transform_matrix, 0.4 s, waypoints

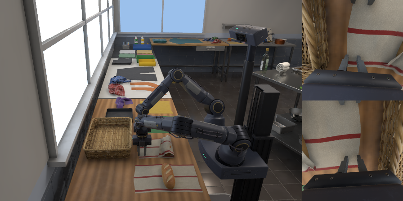R 548 -134 13, 0 0 -100, 100 -1 0, 27. L 556 14 13, 0 0 -100, -100 0 0, 25. Base. Camera 613 1289 905, -8 -92 -39, -100 7 2
right matrix: 0.006 1.000 0.000 0.548 1.000 -0.006 -0.002 -0.134 -0.002 0.000 -1.000 0.013; gripper: 0.027
left matrix: 0.000 -1.000 0.003 0.556 -1.000 0.000 0.000 0.014 0.000 -0.003 -1.000 0.013; gripper: 0.025
base: 0.000 0.000 0.000

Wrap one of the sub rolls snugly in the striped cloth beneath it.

right matrix: 0.005 1.000 -0.005 0.548 1.000 -0.005 -0.002 -0.134 -0.002 -0.005 -1.000 0.010; gripper: 0.017
left matrix: -0.005 -1.000 0.003 0.556 -1.000 0.005 0.000 0.014 0.000 -0.003 -1.000 0.010; gripper: 0.015
